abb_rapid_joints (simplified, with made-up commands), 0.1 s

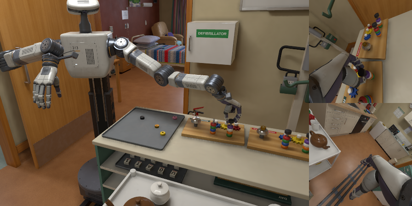R joints 88 13 -76 86 -127 90 -112, 625 21 298, 0 0 -100, 100 0 0, 96, tips 15 -12 123, 21 106 124, 4 106 125, -13 107 122, -28 104 102. L joints 47 50 12 35 -12 -79 63, 453 820 116, 0 0 -100, 28 -96 0, 25, tips 15 -27 124, 23 -67 126, 7 -67 126, -10 -40 65, -22 -39 59. Torso joints 764. Base. Camera 1474 485 640, -92 -5 -39, -4 100 -2
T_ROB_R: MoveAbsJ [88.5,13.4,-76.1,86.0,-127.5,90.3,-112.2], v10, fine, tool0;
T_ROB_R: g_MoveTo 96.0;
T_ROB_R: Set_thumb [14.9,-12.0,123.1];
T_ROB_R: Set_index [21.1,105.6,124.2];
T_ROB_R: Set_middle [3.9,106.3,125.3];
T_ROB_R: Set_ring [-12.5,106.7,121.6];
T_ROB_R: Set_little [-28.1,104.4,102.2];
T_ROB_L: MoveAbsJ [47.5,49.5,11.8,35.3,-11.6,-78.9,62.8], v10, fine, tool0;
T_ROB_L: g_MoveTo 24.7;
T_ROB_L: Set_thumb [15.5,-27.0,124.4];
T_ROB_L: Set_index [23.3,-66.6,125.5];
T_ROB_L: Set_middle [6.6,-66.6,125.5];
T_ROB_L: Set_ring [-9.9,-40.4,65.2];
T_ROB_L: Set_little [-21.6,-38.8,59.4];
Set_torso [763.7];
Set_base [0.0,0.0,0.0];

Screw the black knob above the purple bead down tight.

T_ROB_L: MoveAbsJ [47.5,49.5,11.7,35.2,-11.6,-78.9,62.7], v10, fine, tool0;
T_ROB_L: g_MoveTo 18.8;
T_ROB_L: Set_thumb [15.0,-28.8,124.4];
T_ROB_L: Set_index [23.2,-63.9,125.4];
T_ROB_L: Set_middle [6.6,-63.8,125.4];
T_ROB_L: Set_ring [-10.0,-40.6,65.4];
T_ROB_L: Set_little [-20.8,-38.7,58.6];
